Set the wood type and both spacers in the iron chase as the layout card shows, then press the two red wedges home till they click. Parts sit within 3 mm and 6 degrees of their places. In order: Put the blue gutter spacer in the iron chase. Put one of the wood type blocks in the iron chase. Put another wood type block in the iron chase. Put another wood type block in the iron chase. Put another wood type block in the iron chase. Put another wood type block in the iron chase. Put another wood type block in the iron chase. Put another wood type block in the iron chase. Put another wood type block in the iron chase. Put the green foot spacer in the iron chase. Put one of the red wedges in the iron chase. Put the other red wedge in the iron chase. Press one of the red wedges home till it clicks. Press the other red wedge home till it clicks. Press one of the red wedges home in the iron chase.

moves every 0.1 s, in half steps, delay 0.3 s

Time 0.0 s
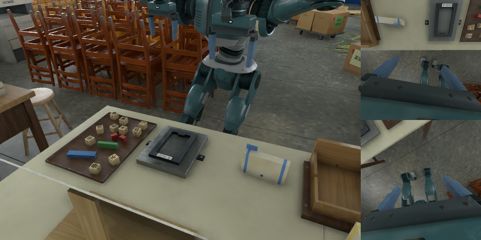C533 R482564512500600500421500562110e430522566 L535562424500600500421500561110e605519446

hold
R500494500 L500494500
R500480500e500482500 L500480500e500482500
R500464500e500464500 L500462500e500464500
R500454500e500454500 L500454500e500454500
R500458500e500456500 L500458500e500456500
R500466500e500462500 L500466500e501462498
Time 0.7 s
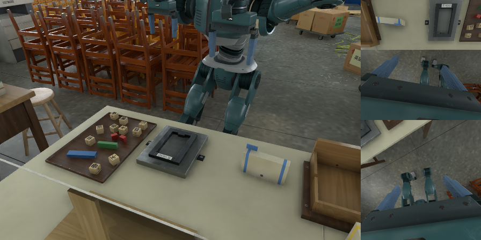C533 R482559512500600500421500562110e430518566 L535558424500600500421500561110e605515446

R500482500 L500482500e503480499
R500496500 Le500494500
hold
hold
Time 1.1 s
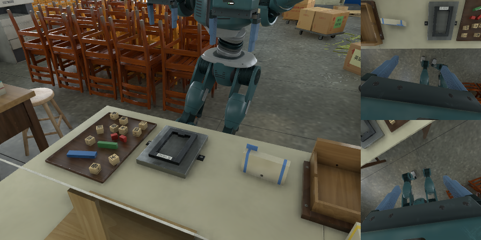C533 R482552512500600500421500562110e430510566 L535551425500600500421500561110e605507446

hold
hold
B504502502
B514507507
B525512513
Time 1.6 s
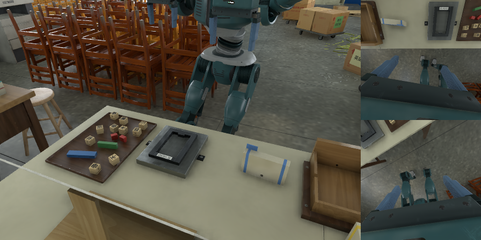C533 R482552512500600500421500562110e430510566 L535551424500600500421500561110e605507446

B536518519
B545523524
B551526527
B555528529
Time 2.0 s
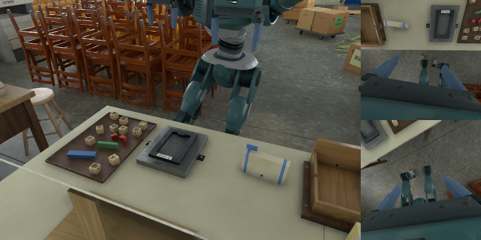C533 R481552500500600499419500559110e428510552 L537551414500600500419500559110e607507438

B557529531
B557529531
B554528529
B549525526
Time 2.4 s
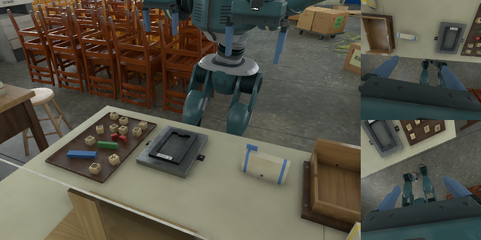C533 R482552472500600500415500553110e425510515 L544551391500600500415500552110e613507417

B542522522
B533517518
B523511513
B512505506
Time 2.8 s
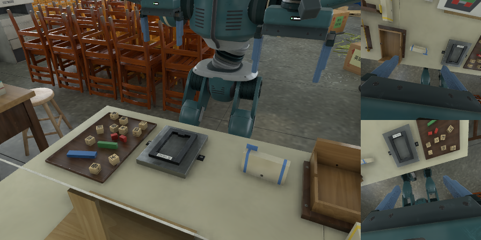C533 R486553438500600500410500545110e425510481 L556551363500600501410500544110e620507399

hold
hold
hold
hold
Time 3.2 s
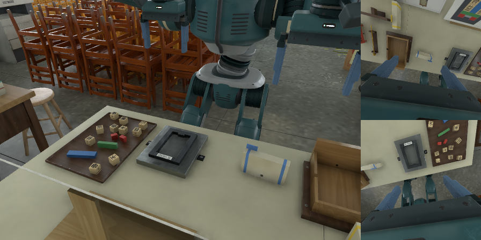C533 R487553430500600500409500542110e425510471 L559551356500600501409500542110e623507393

hold
hold
R498502499500500500460
R486510496500504500460
